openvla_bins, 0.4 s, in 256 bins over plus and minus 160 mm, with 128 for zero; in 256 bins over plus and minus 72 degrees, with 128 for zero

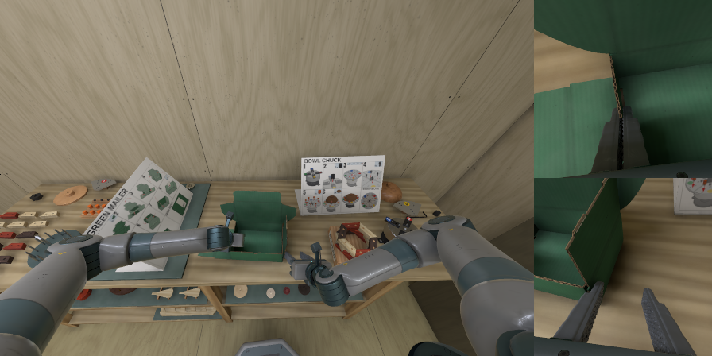R 112 314 722, -23 11 97, 97 9 22, 54. L -146 284 811, 4 35 94, 100 5 -6, 3. Base. Camera 773, 0 -74 -67

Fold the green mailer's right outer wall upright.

126 89 108 128 132 128 109 128 128 128 128 128 128 0 128 128 128
